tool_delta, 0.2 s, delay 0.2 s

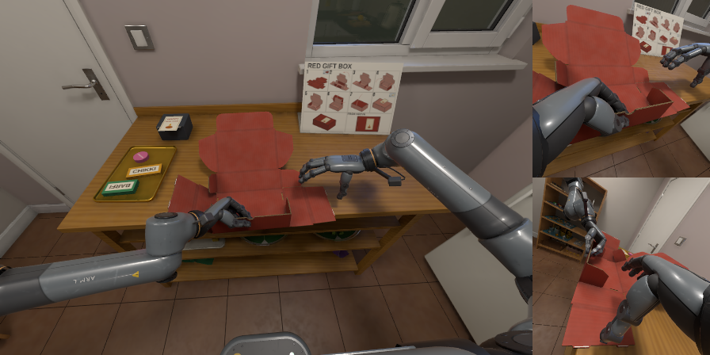R 167 465 392, -41 91 -9, -90 -37 24, 96, tips 17 -20 118, 30 113 119, 6 114 120, -19 114 117. L -56 502 300, 73 68 -2, 3 -6 -100, 0, tips 17 -37 123, 24 -50 124, 6 -51 124, -13 -51 120. Base. Head -4 47. Camera 1404, 0 73 68, 100 0 0

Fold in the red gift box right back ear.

R488503495494522526500t500500500i500500500r500500500 L498499501500500499500t506465481i498520489m500511493r500505498 B500500500
